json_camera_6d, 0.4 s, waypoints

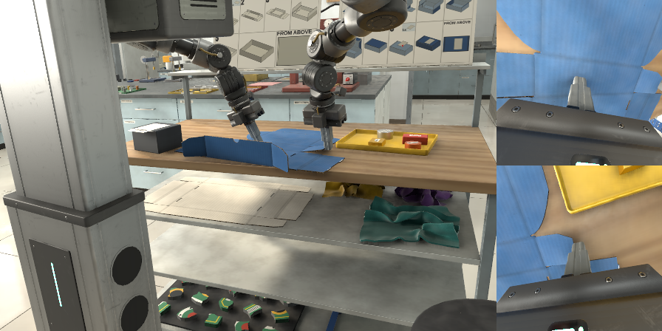R 232 -59 1192, 21 85 48, 82 12 -56, 0. L 33 -81 1329, 44 87 24, 72 -17 -67, 0. Base. Camera 331, -5 -95 -29
{"right": {"position": [0.232, -0.059, 1.192], "rotation": [0.534, -0.513, 0.672, 0.819, 0.116, -0.562], "gripper": 0.000}, "left": {"position": [0.033, -0.081, 1.329], "rotation": [0.542, -0.469, 0.698, 0.717, -0.174, -0.674], "gripper": 0.000}, "base": [0.000, 0.000, 0.000]}

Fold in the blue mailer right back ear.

{"right": {"position": [0.209, -0.093, 1.199], "rotation": [0.536, -0.513, 0.670, 0.820, 0.129, -0.557], "gripper": 0.000}, "left": {"position": [0.033, -0.071, 1.331], "rotation": [0.543, -0.464, 0.700, 0.718, -0.176, -0.673], "gripper": 0.000}, "base": [0.000, 0.000, 0.000]}
